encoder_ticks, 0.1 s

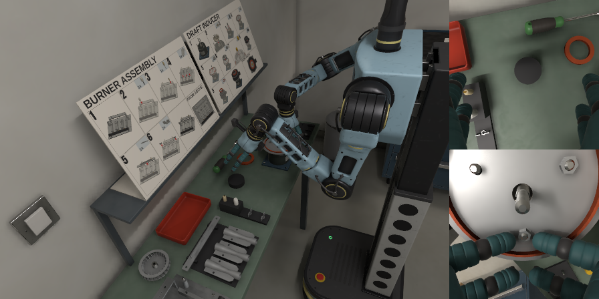R joints 49 30 -76 113 56 -100 108, 354 -75 84, -4 -7 -100, 85 -53 0, 13, tips 19 -14 109, 19 15 109, -19 12 108, -19 -12 108. L joints 2 -6 -3 134 0 -107 78, 447 186 185, 48 -12 -87, -25 -97 0, 112, tips 19 66 131, 19 -66 131, -19 -66 131, -19 66 132. Torso joints 781. Base. Camera 49 920 876, 42 -66 -62, -89 -44 -13
2610,2392,1186,3329,2688,913,3282,13,19,-14,109,19,15,109,-19,12,108,-19,-12,108,2066,1977,2013,3574,2051,834,2930,112,19,66,131,19,-66,131,-19,-66,131,-19,66,132,781,0,0,2048

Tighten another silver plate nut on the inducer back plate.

2615,2392,1182,3328,2691,915,3255,12,19,-14,109,19,14,109,-19,13,109,-19,-14,109,2066,1977,2013,3575,2051,834,2930,112,19,66,131,19,-66,131,-19,-66,131,-19,66,131,781,0,0,2048
